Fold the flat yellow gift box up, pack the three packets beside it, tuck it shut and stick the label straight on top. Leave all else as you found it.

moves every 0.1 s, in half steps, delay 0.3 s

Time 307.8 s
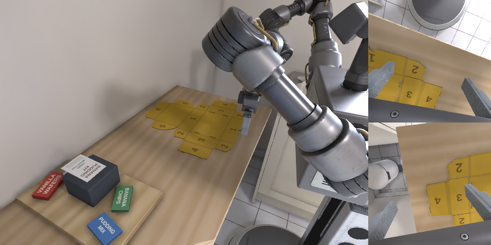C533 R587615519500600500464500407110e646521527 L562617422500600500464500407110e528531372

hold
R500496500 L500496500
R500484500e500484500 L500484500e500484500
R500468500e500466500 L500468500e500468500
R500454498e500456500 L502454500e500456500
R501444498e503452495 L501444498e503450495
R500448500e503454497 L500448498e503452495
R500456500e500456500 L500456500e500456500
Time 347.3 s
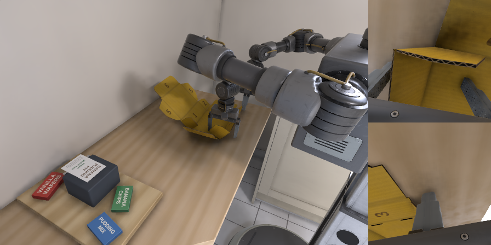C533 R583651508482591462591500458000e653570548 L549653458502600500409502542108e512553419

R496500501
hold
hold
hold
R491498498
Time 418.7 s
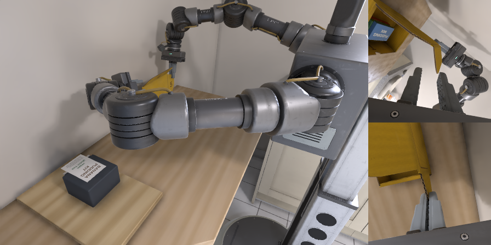C533 R489614520494597478413506549002e557536518 L463596453537538585489411545026e479554342

L490502484472516563500
L489506488470522559500
L486510493465524556500e514436554
L485514500463528551500e509454570
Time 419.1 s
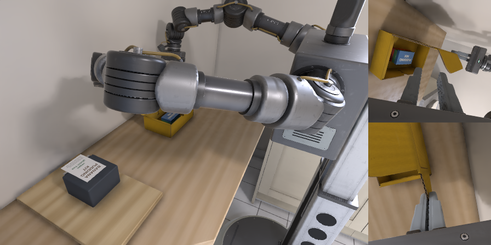C533 R489614520494597478413506549002e557536518 L461596449522561576527422556026e482535343

L487516505462534545500e513456583
L485518508465544542500e512466588
L486516510470550536500e510484580
L488516509476558529500e507496570
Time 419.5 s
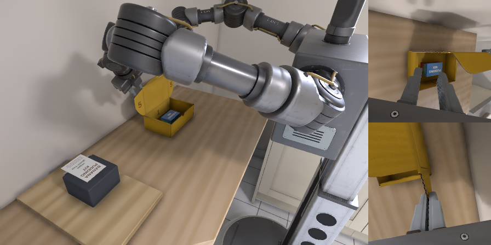C533 R489614520494597478413506549002e557536518 L458598448505585552567459562026e485524357

L487514507481562523500e508500564
L487514507487566516500e504508559
L490512509490568511500e504516557
L492512508492570508500e505518561
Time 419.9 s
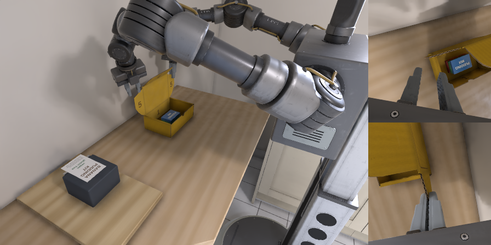C533 R489614520494597478413506549002e557536518 L455602450502594535593486534026e487522372

L491512506493570506500e509522568
L489512507493570504500e515522577
L492516510493566504497e521524583
L503526520495550505500e518526570
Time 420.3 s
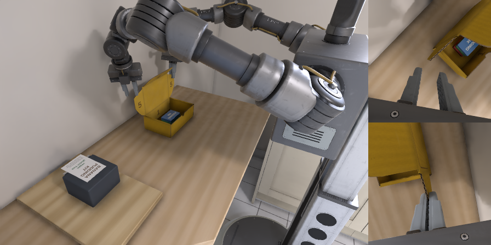C533 R489614520494597478413506549002e557536518 L453604451510596527599492492026e488525384

L514538530497532503500
L518538531499516502500
L518534529500506500477
L510518516
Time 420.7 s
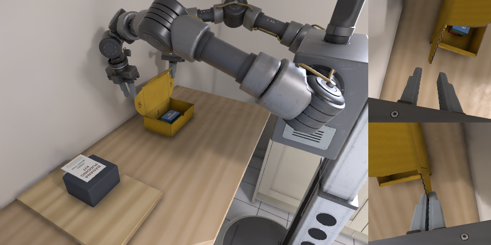C533 R489614520494597478413506548002e557536518 L453608454517597518588493453023e491531399

hold
L502500501
hold
hold
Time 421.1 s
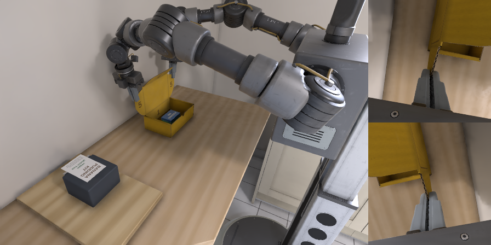C533 R489614520494597478413506549002e557536518 L455614458517597517586493450002e492534401

hold
hold
R507502494500520500500 L508500498498480500500
R514502490502542500500 L517500494498458500500
R518500483504560499500 L527500493497438503500
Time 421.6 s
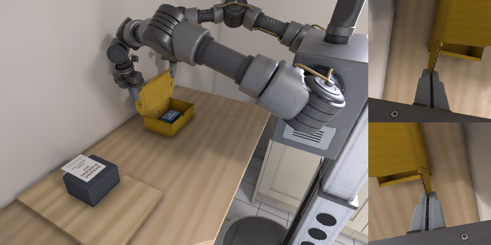C533 R489614520494597478413506549002e557536518 L455614458517597517586494450002e492534401

R521500478504572499500 L532500494499426502500
R521502470505582503500 L536502497501418504500
R520504464506586507500 L541502500504412507500
R517504461505590511500 L543504506506408509500
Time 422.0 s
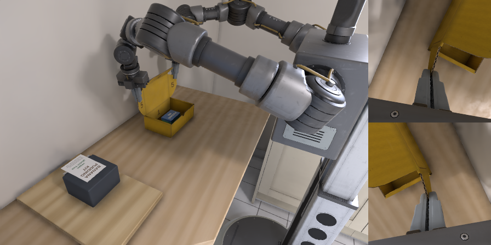C533 R493613517487598484438504578002e564535528 L460613457507598519599496488002e487532390

R514506459503588512500e503500503 L542506510508410508500e500502500
R511508460501584514500e490492486 L540508513511414510500
R509510461502580518500e481486472 L539508515513418511500
R507512463501572520500e478486469 L534510514517426512500
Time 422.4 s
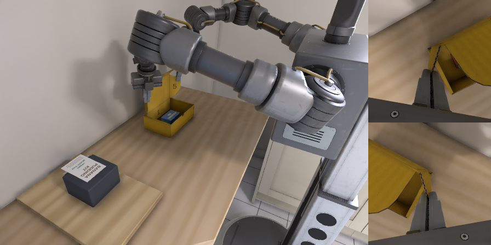C533 R497614510475597501496498600002e569536534 L468614457486597521587502550002e485533384

R506514467502558524500e477484465 L530512511520440514500e516492537
R512520474507536529500e485484473 L528518503522464521500e513488528
R518524481514516531500e487494481 L528522495519484528500e512494522
R523526486516502531500 L526524489518498531500e513494526
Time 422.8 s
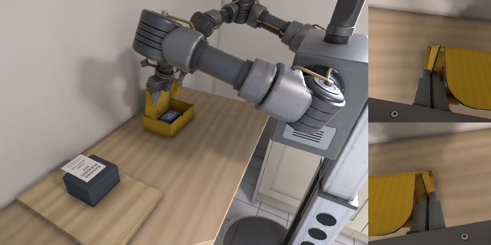C533 R499616502463591521549500587002e565533529 L475616460463591520546500589002e487533391

R522528488519496532500 L522526488517504533500e517494535
R518530491520492532500e469508458 L517526487515508535500e520508548
R519532493524492529500e460506438 L515530488513510536500e530514569
R517530496523492525500e451510422 L514530488510510532500e546512585
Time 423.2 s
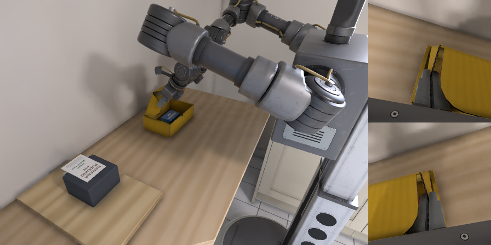C533 R503620500446578531551502586002e562533525 L480621458445578529544498590002e490532397

R514528497520492524500e450516409 L510526489509510529500e556514593
R508518498512494514500e467512436 L507514496505506519500
hold
hold
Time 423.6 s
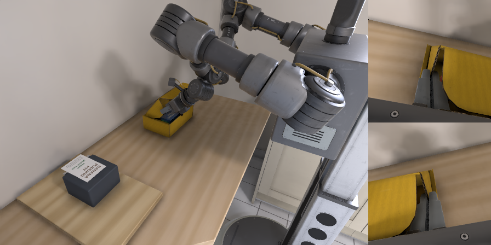C533 R506626499429560538546498589002e552535509 L482626456430560539550501587002e499535413

hold
L497500497500502500510e501494498
L497500495500502500514e504488499
L497498495
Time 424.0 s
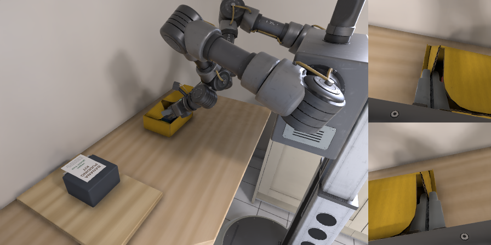C533 R506627499428557539546498589002e551536506 L483627455429558540550503586002e501536417

hold
hold
L502498500
L516488492e528478522
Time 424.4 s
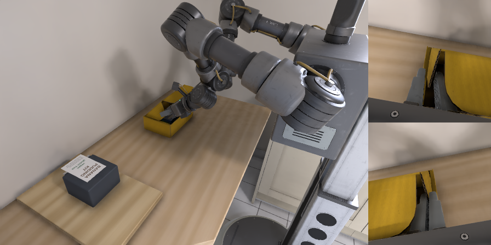C533 R506627499428557538545497589002e551536506 L482627455429557540551503586016e502534417

L530474478e551460537
L518472450e536460520
L495476429500496498514
L475478426505486486500
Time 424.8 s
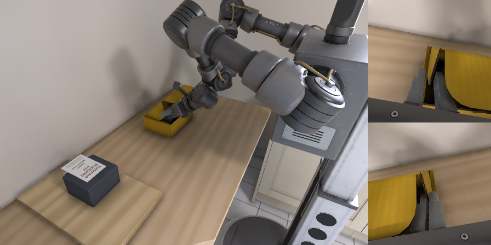C533 R506627499427557538545497589002e551536506 L485624452429558541551502586016e507530421

L468474440510474475500
L477466467514462466500
L494460493518456456500
L504454509519452452500
